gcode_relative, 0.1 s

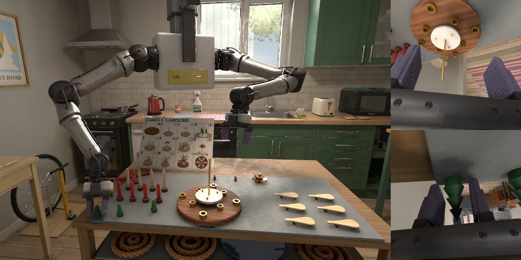R 422 -455 893, 56 -11 -82, 18 98 0, 36. L 441 81 1113, 11 -20 -97, 88 47 0, 90. Base. Camera 1216 -350 1360, -92 31 -23, 33 95 -1

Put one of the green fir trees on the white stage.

T1 G91 G1 X0.0 Y0.0 Z0.0 A0.0 B0.0 C0.0 S15.5
